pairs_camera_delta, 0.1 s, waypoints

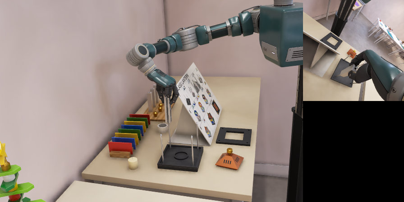R 67 -3 1306, 10 92 38, 94 4 -35, 17, tips 15 29 124, 24 61 126, 6 63 125, -10 43 56, -22 42 51. Base. Camera 714, -9 -93 -36

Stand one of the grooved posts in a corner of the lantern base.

position x=+3 y=+28 z=+11 rotation rx=-0.3 ry=-0.5 rz=-0.1 grip=-14 thumb thumb_x=+2 thumb_y=+13 thumb_z=-4 index index_x=-2 index_y=-9 index_z=-3 middle middle_x=+0 middle_y=-5 middle_z=-2 ring ring_x=+0 ring_y=+0 ring_z=+0 little little_x=+0 little_y=+0 little_z=+0 | base forward=+0 left=+1 turn_left=+0.0
